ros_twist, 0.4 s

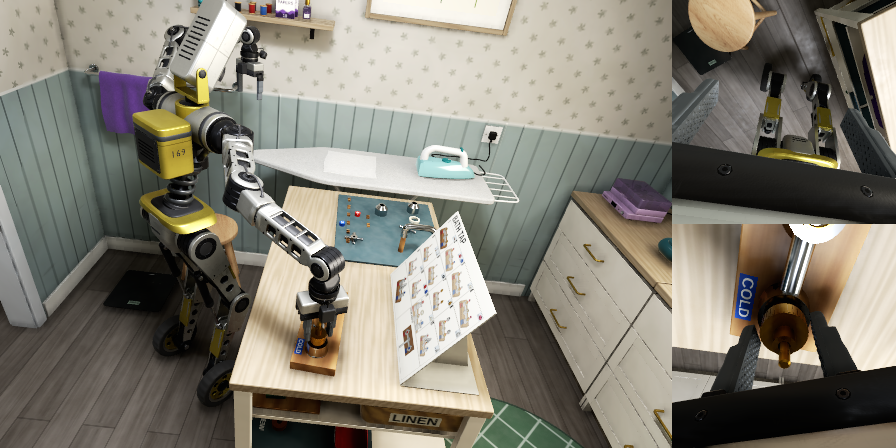R -116 -754 88, 0 0 -100, 89 -46 0, 46. L 378 143 358, 0 0 -100, 0 -100 0, 110. Base. Camera -678 -1207 852, 66 52 -53, 67 -73 11

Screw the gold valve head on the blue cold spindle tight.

right_twist: {linear: {x: 0.000, y: 0.000, z: 0.000}, angular: {x: 0.00, y: 0.00, z: 0.01}}
right_gripper: {position: 0.033}
left_twist: {linear: {x: 0.000, y: 0.000, z: 0.000}, angular: {x: 0.00, y: 0.00, z: 0.00}}
left_gripper: {position: 0.110}
cmd_vel: {linear: {x: 0.000, y: 0.000}, angular: {z: 0.000}}
